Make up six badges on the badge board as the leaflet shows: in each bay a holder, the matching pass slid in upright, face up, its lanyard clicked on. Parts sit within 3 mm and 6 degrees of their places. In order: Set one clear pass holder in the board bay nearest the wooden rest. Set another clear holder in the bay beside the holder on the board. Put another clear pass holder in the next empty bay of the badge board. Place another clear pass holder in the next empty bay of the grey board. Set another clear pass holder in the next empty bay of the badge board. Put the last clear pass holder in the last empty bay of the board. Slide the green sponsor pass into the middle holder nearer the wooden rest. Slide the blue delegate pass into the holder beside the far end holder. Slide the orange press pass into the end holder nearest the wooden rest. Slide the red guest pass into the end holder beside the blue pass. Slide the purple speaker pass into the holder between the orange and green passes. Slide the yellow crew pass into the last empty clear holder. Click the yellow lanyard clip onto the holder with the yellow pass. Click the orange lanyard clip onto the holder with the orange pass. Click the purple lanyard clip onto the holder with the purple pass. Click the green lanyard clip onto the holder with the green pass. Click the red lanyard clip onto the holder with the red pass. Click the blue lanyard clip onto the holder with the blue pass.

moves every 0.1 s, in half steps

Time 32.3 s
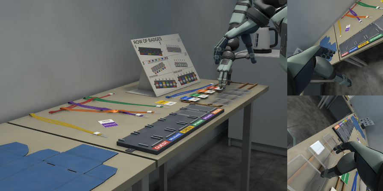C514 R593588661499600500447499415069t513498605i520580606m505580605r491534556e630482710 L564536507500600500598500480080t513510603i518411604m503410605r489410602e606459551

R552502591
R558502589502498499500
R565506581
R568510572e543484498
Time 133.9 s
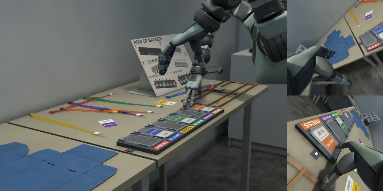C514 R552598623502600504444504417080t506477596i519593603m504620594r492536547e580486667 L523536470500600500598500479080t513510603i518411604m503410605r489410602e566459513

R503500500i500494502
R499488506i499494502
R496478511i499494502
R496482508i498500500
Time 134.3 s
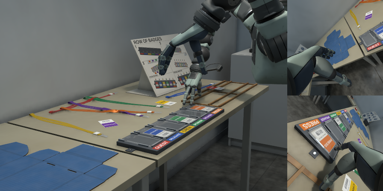C514 R552596624502600504444505417080t506477596i518584606m504620594r492536547e582484667 L523536470500600500598500479080t513510603i518411604m503410605r489410602e566459513

Ri499503499
hold
Ri501504499
R504498505t506514507i503500500m501480509r500498508
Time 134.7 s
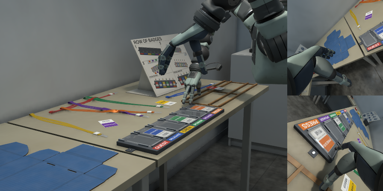C514 R551595624503600504444505417080t506477596i518587605m504620594r492536547e582483666 L523536470500600500598500479080t513510603i518411604m503410605r489410602e566459513

R511486522t506517508i503496500m502464511
R519476546t506519507i502491501m502464509
R530476570t503515503i501490500m501475503r500500503
R537482590498500501500t501511501i500490500
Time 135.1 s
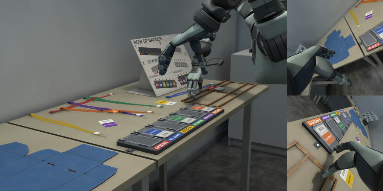C514 R556591636502600504444505417068t513498604i520577606m506580605r492534555e591480670 L523536470500600500598500479080t513510603i518411604m503410605r489410602e566459513

R538490599i500491500m500491500
R538496599498500501500t500504499i500496500m500495500
R538498599498502501500t500503498i500497500m500495500
R539498600t500501500m500495500
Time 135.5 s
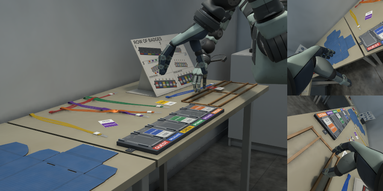C514 R564590657501600502443502418054t513505605i520571606m506573605r492534556e605479676 L523536470500600500598500479080t513510603i518411604m503410605r489410602e566459513

R539500600498500501500t500504500e520506510
R539500600498500501500t500505500i500498500e499508506
R541500602t500515499i499493500m500495499r500500498e497514510
R538500601498502501500t500500499i500501500m499500500r499500500e511522519
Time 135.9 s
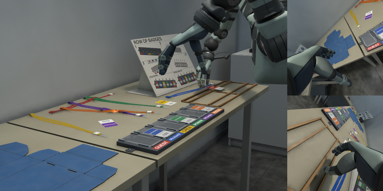C514 R572590679500600501443501418041t513513604i520567606m505568605r492534555e608481678 L523536470500600500598500479080t513510603i518411604m503410605r489410602e566460513

R539502600t500498500i500502500m500501500r500500501e526532528
R540502597r500500501
R540506597498500501500
R536512593
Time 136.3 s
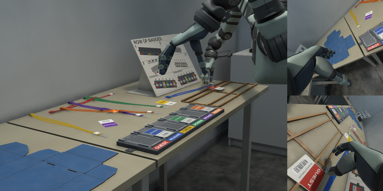C514 R580591700499600499443499418048t513509605i520570606m505570605r492534556e614489684 L523536470499600500598500479080t513510603i518411604m503410605r489410602e566460513

R529522573
R520526550500502500500
R511516524
R504504505
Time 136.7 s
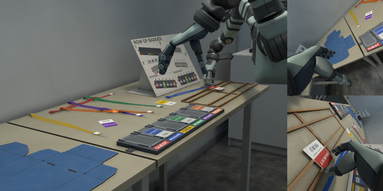C514 R583596709499600499442499418049t513509605i520570606m505570605r492534556e618498689 L523536471499600499598500479080t513510603i518411604m503410605r489410602e566460513

hold
hold
hold
hold
hold
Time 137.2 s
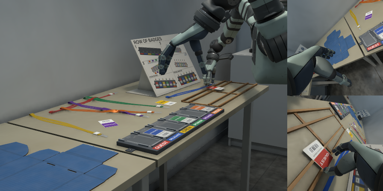C514 R583596709499600499442499418049t513509605i520570606m505570605r492534556e618498689 L523536470499600500598500479080t513510603i518411604m503410605r489410602e566460513

R500498497
hold
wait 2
R502508496
R501516494
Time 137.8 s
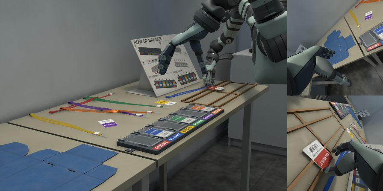C514 R583596709499600499442499418049t513509605i520570606m505570605r492534556e617498689 L523536470499600500598500479080t513510603i518411604m503410605r489410602e566460513

R502516496
R502512499
R500510497
R500510497
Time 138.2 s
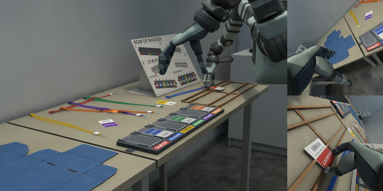C514 R583599708499600499442499418049t513508605i520570606m505570605r492534556e617500690 L523536470499600500598500479080t513510603i518411604m503410605r489410602e566460513

R503510498500500500500
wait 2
Rt499501500
Rt499503500i500499500m500499501
Rt500506500i500495500m500495501
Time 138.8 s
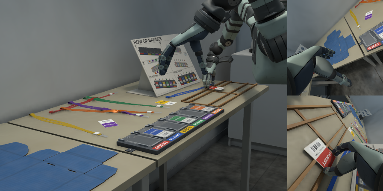C514 R583599708500600500443500418049t513508604i520570606m505570605r492534556e616500690 L523536470499600500598500479080t513510603i518411604m503410605r489410602e566460513

Rt500510500i500492500m500491501
Rt500512500i500490500m500489500
Rt500506500i500499500m500497500
Rt500510499i500497499m500496499r500500498
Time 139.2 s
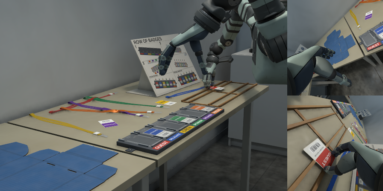C514 R583599708499600500443499418039t513511605i520562606m506564606r492534556e617500690 L523536470499600500598500479080t513510603i518411604m503410605r489410602e566460513

Rt500514498i499496499m500495498
Rr500500497
hold
Rr500500498
hold
Rr500500498
R502504499
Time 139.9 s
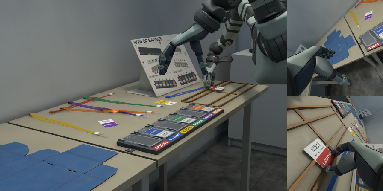C514 R583599708500600500443500418039t513512605i520563605m505565605r492534552e616500690 L523536470499600500598500479080t513510603i518411604m503410605r489410602e566460513

R502500499
R502496499r500500498
R503488498
R503476498
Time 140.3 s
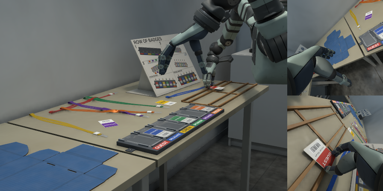C514 R583598708500600499442499418039t512513605i520563605m506566605r492534549e617499689 L523536471500600499598500479080t513510603i518411604m503410605r489410602e566460513

R500468497r500501498
R500476497
hold
hold
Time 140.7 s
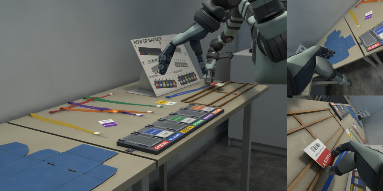C514 R583594708500600499442499418039t512513605i520563605m506566605r492535547e617497688 L523536470499600500598500479080t513510603i518411604m503410605r489410602e566460513

Rr500501499
R499498496
R489486478
R475474456
R459474431
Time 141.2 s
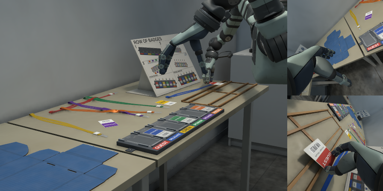C514 R580592704500600499442499418039t512513605i520563605m506566605r492536547e615493686 L523536471499600499598500479080t513510603i518411604m503410605r489410602e566460513

R447480415e473456473
R444488407e473462473
R443494406501500502500
R444498407
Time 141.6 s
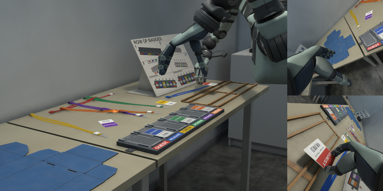C514 R568589685499600500442500418039t512513605i520563605m506566605r492536547e609485681 L523536470500600500598500479080t513510603i518411604m503410605r489410602e566460513

R441498407
R441498407
R443498406501500502500
R443498406
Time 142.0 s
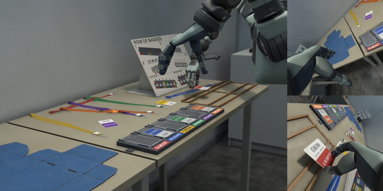C514 R556589666499600500442500418039t512513605i520563605m506566605r492536547e600481676 L523536470500600500598500479080t513510603i518411604m503410605r489410602e566460513

R444498407
R442498408
R442498408
R442498408
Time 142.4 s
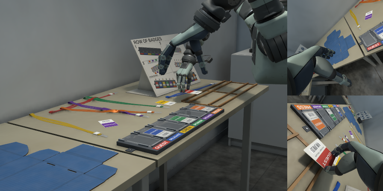C514 R543589646499600501442500418039t512513605i520563605m506566605r492536547e589481669 L523536470499600500598500479080t513510603i518411604m503410605r489410602e566460513

R442498408501500502500
R442498408
R443498406500502503500
R442498408500502503500
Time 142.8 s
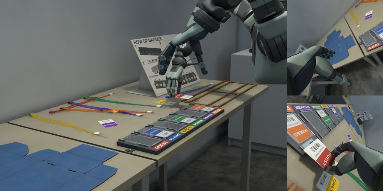C514 R530589626498600501442500419039t512513605i520563605m506566605r492536547e577481659 L523536470500600500598500479080t513510603i518411604m503410605r489410602e566459513

R442500408
R442500408501500502500
R442498408
R442498408500500503500e459520441
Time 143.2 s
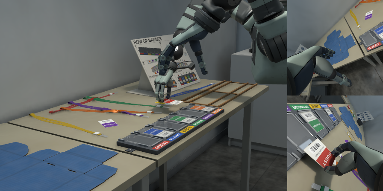C514 R518589607498600502442500419039t512513605i520563605m506566605r492536547e566484645 L523536470500600500598500479080t513510603i518411604m503410605r489410602e566459513

R442500408500500503500e462524441
R445504412e462530439
R446508413
R456516431
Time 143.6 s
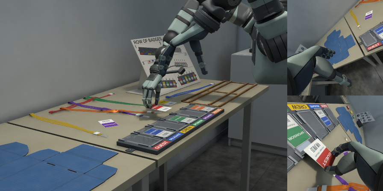C514 R505590587497600502442500419039t512513605i520563605m506566605r492536547e558489632 L523536470500600500598500479080t513510603i518411604m503410605r489410602e566460513

R472520451
R488514477
R496504495
hold
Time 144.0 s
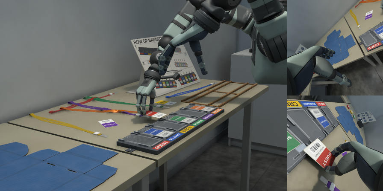C514 R501593580497600502442500419039t512513605i520563605m506566605r492536547e555494627 L523536470500600500598500479080t513510603i518411604m503410605r489410602e566459513

R504498502501500502500
hold
hold
R501500502
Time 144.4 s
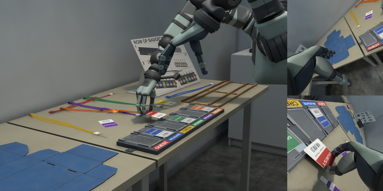C514 R501593580497600502442500419039t512513605i520563605m506566605r492536547e555494627 L523536470499600500598500479080t513510603i518411604m503410605r489410602e566459513

hold
B501503500
B504512500
B509524500
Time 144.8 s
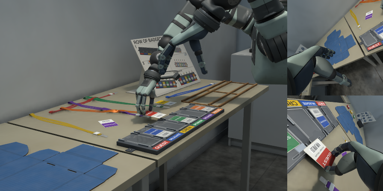C514 R500593580496600502442499419039t512513605i520563605m506566605r492536547e554494625 L523536469499600499598501479080t513510603i518411604m503410605r489410602e565460512

B514536500
B518546500
B520553500
B521556501
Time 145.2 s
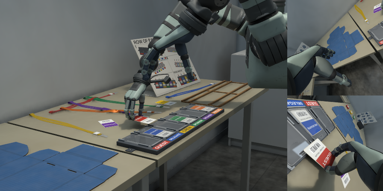C514 R489594563497600502442500419039t512513605i520563605m506566605r492536547e544494609 L511537452500600500598500479080t513510603i518411604m503410605r489410602e554460495

B522557501
B521554500
B518547500
B515538500
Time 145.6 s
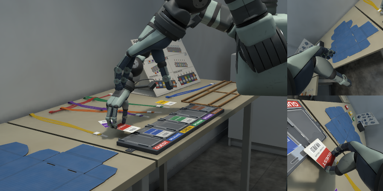C514 R476594541497600503442500419039t512513605i520563605m506566605r492536547e530494589 L498537431500600500598500479080t513510603i518411604m503410605r489410602e541459475

B511528500
B506515500
hold
hold
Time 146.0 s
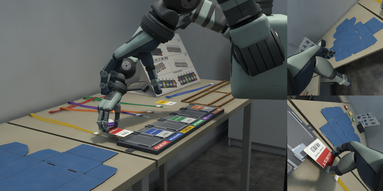C514 R471594535497600502442500419039t512513605i520563605m506566605r492536547e526493582 L494537424500600500598500479080t513510603i518411604m503410605r489410602e537459469

hold
hold
hold
hold
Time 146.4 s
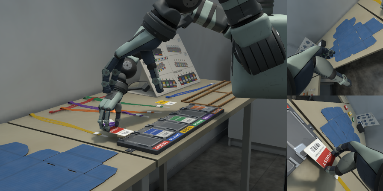C514 R471594535497600502442500419039t512513605i520563605m506566605r492536547e526494582 L494536425500600500598500479080t513510603i518411604m503410605r489410602e537460468

hold
hold
hold
hold
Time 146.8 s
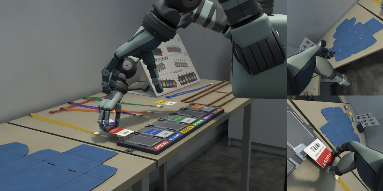C514 R471593535497600502442500419039t512513605i520563605m506566605r492536547e526494582 L494536425499600500598500479080t513510603i518411604m503410605r489410602e537459468

R503504500
R503508500
R503506500498502501500
hold
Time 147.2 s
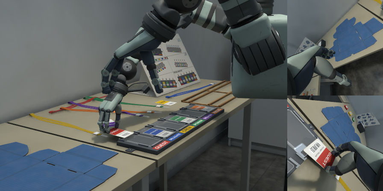C514 R471595535496600502441500419039t512513605i520563605m506566605r492536547e525495582 L494536425500600500598500479080t513510603i518411604m503410605r489410602e537460468

hold
hold
hold
R502498503
R504498505
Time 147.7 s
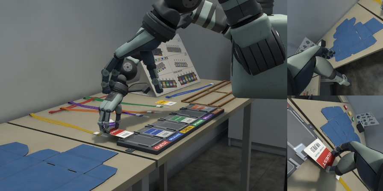C514 R472595535496600502441499419039t512513605i520563605m506566605r492536547e525495582 L494536425500600500598500479080t513510603i518411604m503410605r489410602e537460468

hold
hold
hold
R504504502
R507510502502500499500
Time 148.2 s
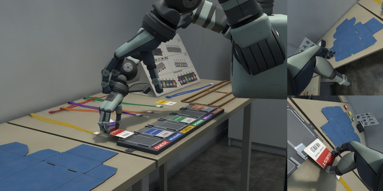C514 R472595536496600502441499419039t512513605i520563605m506566605r492536547e525495582 L494536425500600500598500479080t513510603i518411604m503410605r489410602e537459468

R510510500
R508506497
R511504494
R512500493
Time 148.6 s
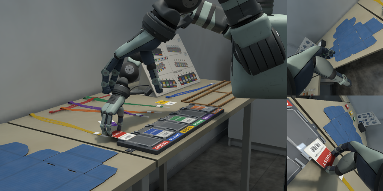C514 R474597535497600502441500419039t512513605i520563605m506566605r492536547e525495582 L494536425500600500598500479080t513510603i518411604m503410605r489410602e537460468

R517498493
R520498490
R523498488
R520498487
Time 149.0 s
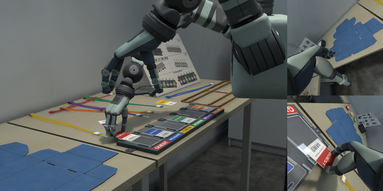C514 R477597532497600502441500419039t512513605i520563605m506566605r492536547e526494580 L494536425500600500598500479080t513510603i518411604m503410605r489410602e537460468

R514498492
hold
hold
hold
Rt498490500i500506500m500506501
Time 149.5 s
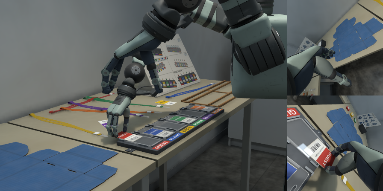C514 R478597532497600502441500419039t512513605i519563605m506566605r492536547e526493580 L494536425500600500598500479080t513510603i518411604m503410605r489410602e537460468

Rt498493501
Rt498488500i499506501m501506501
Rt498488499i499505500m500506501
Rt498487498i498504500m499506500
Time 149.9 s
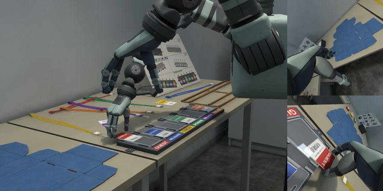C514 R478597532497600502441500419059t509500605i519570606m506573607r492536547e526493580 L494536425500600500598500479080t513510603i518411604m503410605r489410602e537460468

Rt498489498i499504500m498506500
Rt499491498m498506500
Rt499492498m499506500
Rt499493498i499502500m499506500
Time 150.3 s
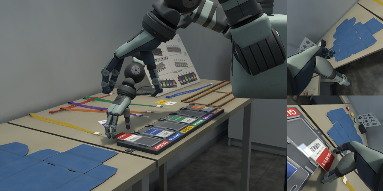C514 R478597532497600502441500419076t508488602i518574606m504581606r492536547e526493580 L494536425500600500598500479080t513510603i518411604m503410605r489410602e537460468

Rt499493497m500506499
Rt499493497m500506499
Rt499493496i500502500m500506499
Rt499493496i500505500m500518495
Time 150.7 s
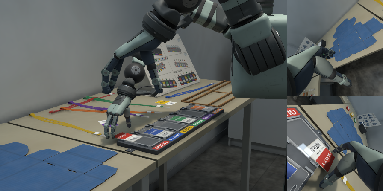C514 R478597532497600502441500419080t506480598i517576606m504588605r492536547e526493580 L494536425500600500598500479080t513510603i518411604m503410605r489410602e537460468

R503490500m500518495
R502484503t500498499i500505500m500518494
R500486520500498497500i500505500m500513495
R498494541501496494500i501505499m500510495
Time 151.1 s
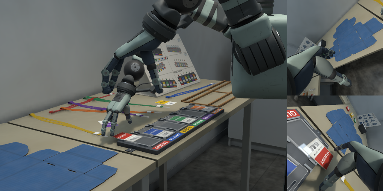C514 R478595534498600503442501419080t506477597i517583606m504610599r492536547e527492581 L494536425499600500598500479080t513510603i518411604m503410605r489410602e537459468

R496498558502496493500i501506498m500508496
R496504565501496492500i501505498m500506497
R497514550502496493500m500505498
R500522527m500504498
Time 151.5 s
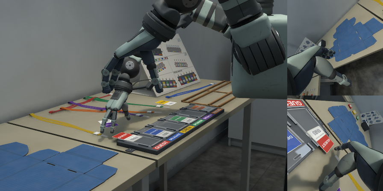C514 R477597545503600504444505417080t506477597i518585605m504618595r492536547e527493587 L494536425500600500598500479080t513510603i518411604m503410605r489410602e537460468

R502516509
R501506504i500504499
R501500502500500500500
hold
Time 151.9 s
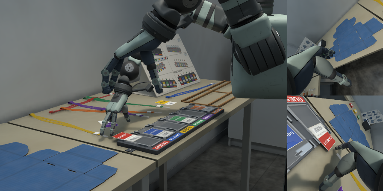C514 R477598546503600505444506417080t506477597i518589604m504620594r492536547e526495587 L494536425500600500598500479080t513510603i518411604m503410605r489410602e537460468

R504498499
R514498489
R526498478
R533496473
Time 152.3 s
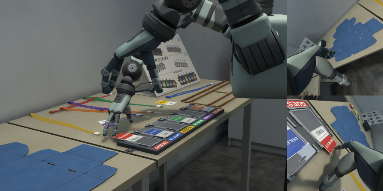C514 R480598543503600505445506417080t506477597i518589604m504620594r492536547e527493586 L494536425500600500598500479080t513510603i518411604m503410605r489410602e537460468

R533496473
R534496475
R532498476
R531498482
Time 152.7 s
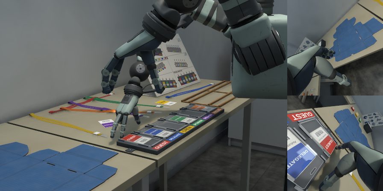C514 R487598537503600505444506417080t506477597i517589604m504620594r492536547e527491583 L494536425500600500598500479080t513510603i518411604m503410605r489410602e537460468

R528500487
R525502494i501499500
R522502499
R520502503
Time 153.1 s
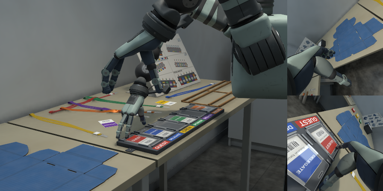C514 R491598536503600504444505417080t506477597i517591603m504620594r492536547e528489582 L494536425500600500598500479080t513510603i518411604m503410605r489410602e537460468

R518502504
R517502503
R513502500i501498501
Ri501498501
